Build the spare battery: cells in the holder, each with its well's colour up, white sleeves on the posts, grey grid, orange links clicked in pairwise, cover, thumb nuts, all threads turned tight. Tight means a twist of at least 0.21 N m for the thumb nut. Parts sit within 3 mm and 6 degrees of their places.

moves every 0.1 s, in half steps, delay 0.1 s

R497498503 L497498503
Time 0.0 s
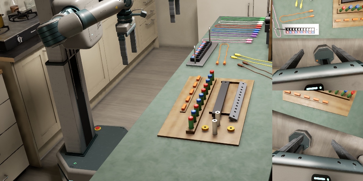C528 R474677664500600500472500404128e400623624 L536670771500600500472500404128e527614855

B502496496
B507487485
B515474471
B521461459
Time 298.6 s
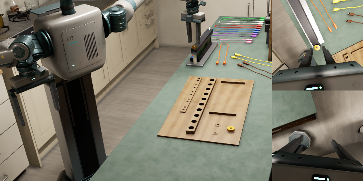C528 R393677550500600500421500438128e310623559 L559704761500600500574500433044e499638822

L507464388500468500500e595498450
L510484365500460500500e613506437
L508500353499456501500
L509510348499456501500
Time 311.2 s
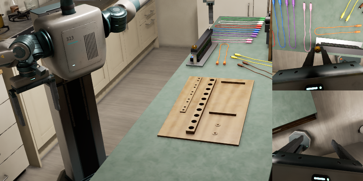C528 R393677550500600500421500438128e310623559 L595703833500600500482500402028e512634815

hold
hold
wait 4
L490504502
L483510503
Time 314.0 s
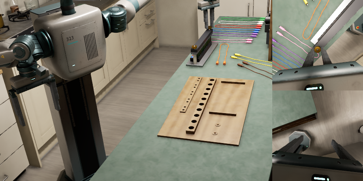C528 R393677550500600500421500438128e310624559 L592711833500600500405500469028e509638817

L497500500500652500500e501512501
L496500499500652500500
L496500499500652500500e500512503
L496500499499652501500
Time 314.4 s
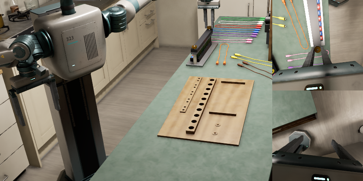C528 R393677550500600500421500438128e310623559 L592711833500600500412500548028e509639817

L497498500499652501500
L497498500500652500500e500508500
L497498500500652500500
L497498500500650500500
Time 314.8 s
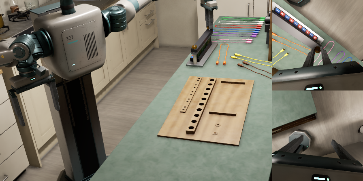C528 R393677550500600500421500438128e310623559 L592712833500600500476500597027e509640817

L497498500500650500500e500506500
L496498499500652500500
L496498499500652500500e501512501
L496498499500652500500
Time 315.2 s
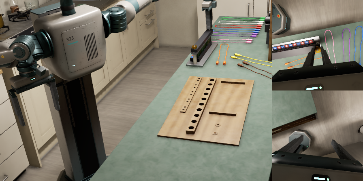C528 R393677550500600500421500438128e310624559 L592712833500600500555500584027e508641817

L494498500500652500500
L494498500500652500500e499508501
L494498500500652500500
L494498500500650500500
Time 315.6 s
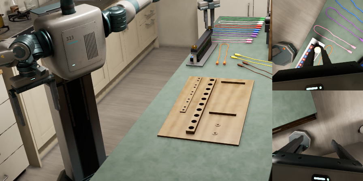C528 R393677550500600500421500438128e310623559 L592712833500600500599500516027e508642818

L494498500500650500500e500506500
L496498502500652500500
L496498502500652500500
L496498502500644500500e501502499
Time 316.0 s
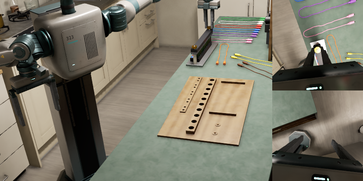C528 R393677550500600500421500438128e310623559 L592712833500600500579500439027e508643818

L496498502500606500500
hold
L496498502500526500500
hold
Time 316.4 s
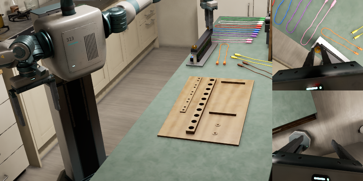C528 R393677550500600500421500438128e310624559 L592712833500600500536500407027e508643818

hold
hold
L496498499500454500512
L496498499500408500500e499502501
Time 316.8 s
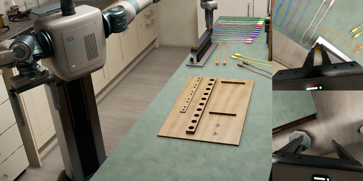C528 R393677550500600500421500438128e310624559 L592712833500600500534500406027e508643818

L496498499500368500500
L499496499500354500500
L499498501500350500500e501496499
L499498501500348500500
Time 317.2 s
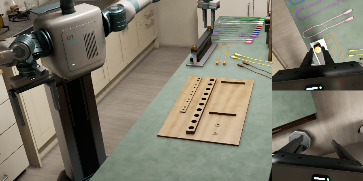C528 R393677550500600500421500438128e310623559 L592712833500600500585500447039e508643818

L497498500500348500500e500502500
L497496500500346500500
L497496500500346500500
L499498501501346499500e500496500
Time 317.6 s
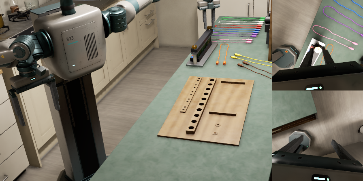C528 R393677550500600500421500438128e310623559 L592712833500600500596500527039e508642818

L499498501501348499500
L497498500500348500500e503500500
L497496500500348500500
L497496500500346500500e500500500
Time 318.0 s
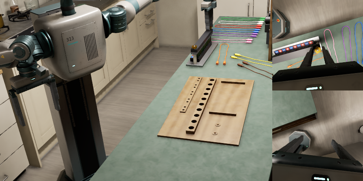C528 R393677550500600500421500438128e310624559 L592712833500600500545500589039e509641817

L497498500500346500500
L497498500501346499500
L496498502501348499500e499494501
L496496502500348500500
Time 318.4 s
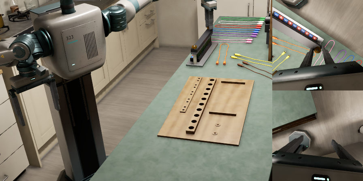C528 R393677550500600500421500438128e310623559 L592712833500600500464500593039e509641817

L497496500500348500500
L499496501500348500500e503492497
L499498501500346500500
L497498500500346500500e500500500
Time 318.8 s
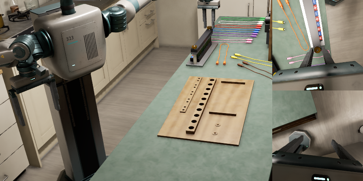C528 R393677550500600500421500438128e310623559 L592712833500600500407500537039e509639817

L497498500500346500500
L497498500500348500500
L497498500500348500500e501490499
L497496500500348500500
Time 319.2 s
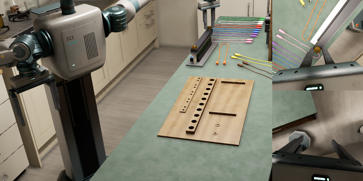C528 R393677550500600500421500438128e310623559 L592712833500600500410500456039e509639817

L497496500500346500500e501492499
L497496500500354500500
L497498500500394500500
L497498500500438500500
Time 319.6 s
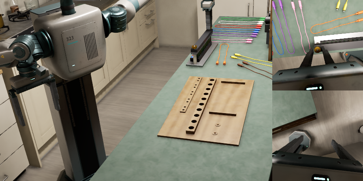C528 R393677550500600500421500438128e310623559 L592712833500600500470500404039e509637817

hold
L497498500500492500461
hold
hold
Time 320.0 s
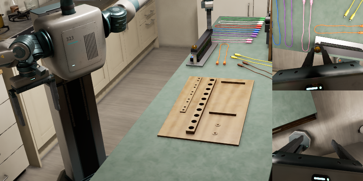C528 R393677550500600500421500438128e310623559 L592712833500600500488500401029e509636817

hold
L497498500500508500500
L497498500500546500500e499510501
L497498500500590500500
L497498500500626500500
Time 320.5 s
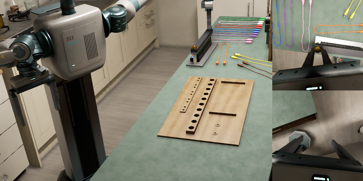C528 R393677550500600500421500438128e310623559 L592712833500600500482500402028e509636817

L497498500500644500500e499510501
L497498500500650500500
L497498500500654500500e499512501
L496498499500654500500
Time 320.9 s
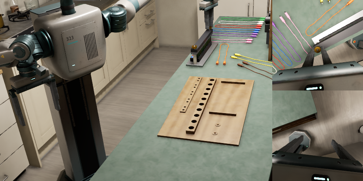C528 R393677550500600500421500438128e310623559 L592712833500600500422500438028e509638817

L496498499500654500500e497512503
L496498499500654500500
L496498499500654500500
L496498499499654501500e497512500
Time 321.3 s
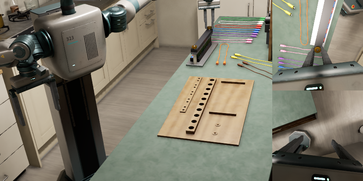C528 R394677550500600500421500438128e310623559 L592712833500600501401500516028e509639817

L496498499499654501500
L496498499499654501500
L496498499499654501500e501508499
L496498499500654500500
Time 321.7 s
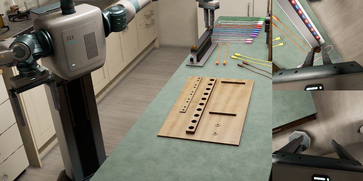C528 R393677550500600500421500438128e310623559 L592712833500600500446500584028e509640817

L494498500500654500500
L494498500500654500500e501506501
L494498500500654500500
L494498500500654500500e499508501
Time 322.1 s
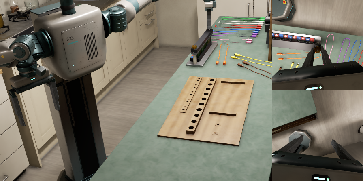C528 R393677550500600500421500438128e310623559 L592712833500600500526500597028e508641818

L494498500500654500500
L494498500501652501500e503508500
L496498502501652501500
L496498502500654500500
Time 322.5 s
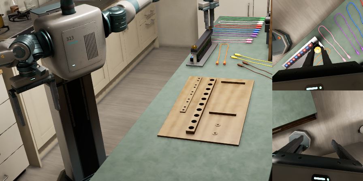C528 R393677550500600500421500438128e310623559 L592712833500600500589500545028e508642818

L496498502500654500500e500504500
L496498502500654500500
L496498502500654500500e500506500
L496498502500654500500
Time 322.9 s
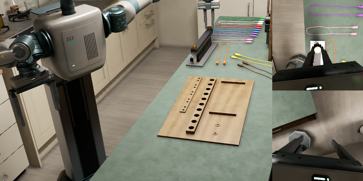C528 R393677550500600500421500438128e310624559 L592712833500600500594500465028e508643818

L496498502500646500500e500506500
L497498500500608500500
hold
hold
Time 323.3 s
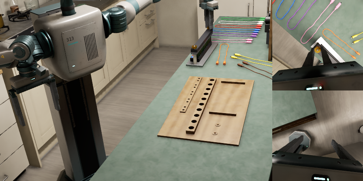C528 R393677550500600500421500438128e310624559 L592712833500600500542500409028e508643818

hold
hold
hold
L497498500500454500510
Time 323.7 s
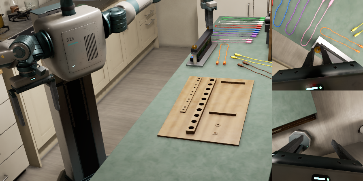C528 R393677550500600500421500438128e310624559 L592712833500600500532500405028e508643818

L497498500500408500500
L497496500500370500500e500498500
L497496500500356500500
L496496502500350500500
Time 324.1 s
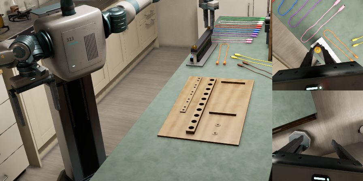C528 R393677550500600500421500438128e310624559 L592712833500600500564500423038e508643818

L497498500500348500500e501494499
L497498500500346500500
L497498500500346500500e501496499
L497496500500346500500
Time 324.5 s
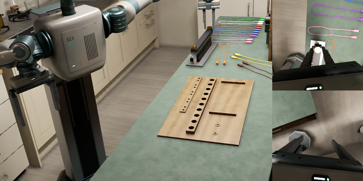C528 R393677550500600500421500438128e310624559 L592712833500600500600500494038e508642817

L499496501500346500500e499498499
L497496503501346499500
L497498500501346499500
L497498500500348500500e497498500
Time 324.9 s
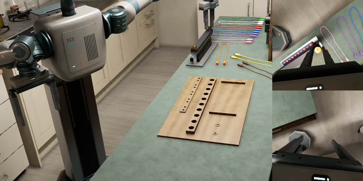C528 R393677550500600500421500438128e310624559 L592712833500600500571500570038e509641817

L497498500500348500500
L497498500500346500500
L497498500500346500500e500496500
L497498500501346499500
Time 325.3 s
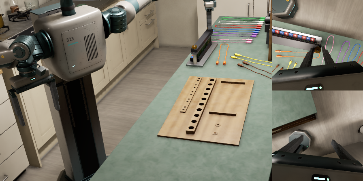C528 R393677550500600500421500438128e310624559 L592712833500600500496500600038e509640817

L497496500501346499500
L497498500500346500500e501492499
L497498500500346500500
L499498501500348500500
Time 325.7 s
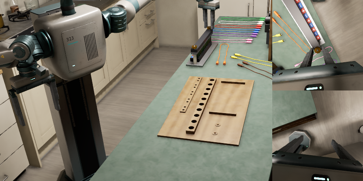C528 R393677550500600500421500438128e310624559 L592712833500600500423500564038e509638817

L499496501500348500500e500490497
L497496500500348500500
L497496500500346500500
L497498500500346500500e503488497
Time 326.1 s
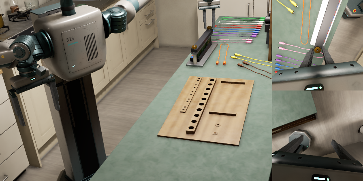C528 R393677550500600500421500438128e310624559 L592712833500600500401500487038e509637817

L497498500500346500500
L497498500500346500500e501492499
L496498502500354500500
L496498502500392500500
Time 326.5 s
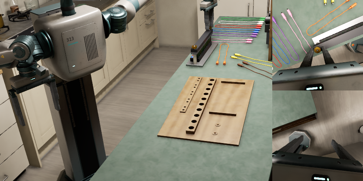C528 R393677550500600500421500438128e310624559 L592712833500600500443500418038e509635816

hold
hold
L497496500500492500461
hold
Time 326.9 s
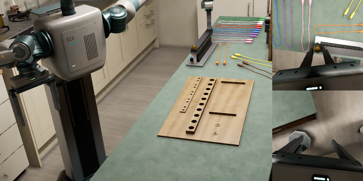C528 R393677550500600500421500438128e310624559 L592712833500600500486500401038e509634816

hold
hold
L497496500500508500500
L497496500500546500500
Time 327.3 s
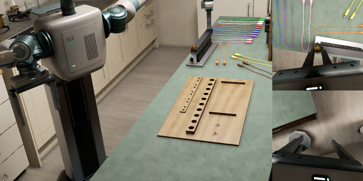C528 R393677550500600500421500438128e310624559 L592712833500600500487500401028e509633816

L497498500500592500500e496510502
L497498500500628500500
L499498499500644500500e497520503
L499498499500650500500
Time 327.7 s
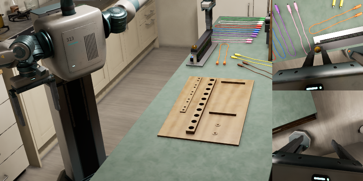C528 R393677550500600500421500438128e310624559 L592712833500600500443500418028e509634816

L499498499500652500500
L497498497499654499500e496514504
L497498497499654499500
L496498499499654499500
